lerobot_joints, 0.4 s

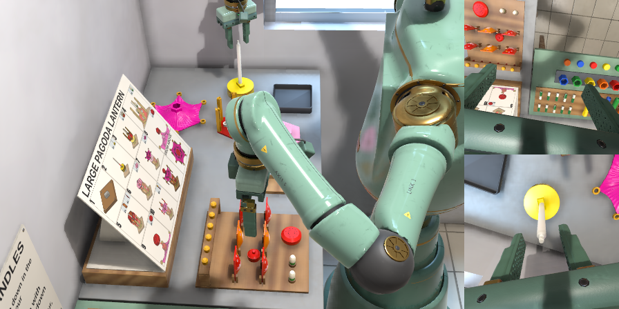R joints 100 50 -120 69 -99 81 -138, 533 -419 194, 0 0 -100, 77 64 0, 44. L joints 78 82 -51 124 158 -143 100, 325 384 392, 0 0 -100, 0 100 0, 110. Torso joints 422. Base. Camera 180 1082 1220, 18 -69 -70, -98 -21 -5
{"right_j1.pos": 99.7, "right_j2.pos": 49.5, "right_j3.pos": -120.0, "right_j4.pos": 68.6, "right_j5.pos": -99.5, "right_j6.pos": 80.8, "right_j7.pos": -137.6, "right_grip.pos": 40, "left_j1.pos": 77.9, "left_j2.pos": 82.2, "left_j3.pos": -51.0, "left_j4.pos": 124.2, "left_j5.pos": 158.1, "left_j6.pos": -143.1, "left_j7.pos": 99.8, "left_grip.pos": 100, "t1.pos": 421.9, "forward.pos": 0.0, "left.pos": 0.0, "turn_left.pos": 0.0}

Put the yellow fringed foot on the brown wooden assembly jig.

{"right_j1.pos": 95.7, "right_j2.pos": 48.7, "right_j3.pos": -119.2, "right_j4.pos": 66.8, "right_j5.pos": -98.9, "right_j6.pos": 77.2, "right_j7.pos": -136.8, "right_grip.pos": 40, "left_j1.pos": 77.9, "left_j2.pos": 82.2, "left_j3.pos": -51.0, "left_j4.pos": 124.2, "left_j5.pos": 158.1, "left_j6.pos": -143.1, "left_j7.pos": 99.8, "left_grip.pos": 100, "t1.pos": 422.0, "forward.pos": 0.2, "left.pos": 0.3, "turn_left.pos": 0.0}
